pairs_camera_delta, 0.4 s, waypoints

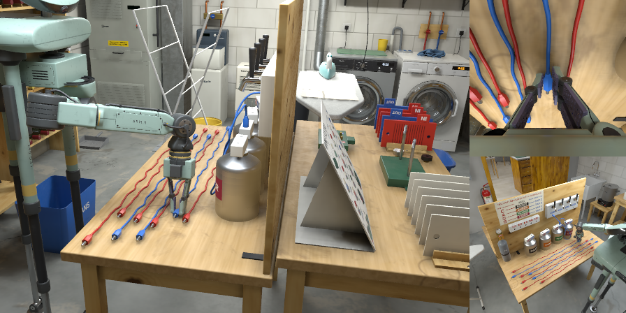R -169 152 1357, -6 99 16, 99 8 -15, 15. Base. Camera 1458, 3 -93 -36

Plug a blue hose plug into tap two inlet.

position x=-42 y=-86 z=-3 rotation rx=+17.2 ry=-11.1 rz=-10.9 grip=-15
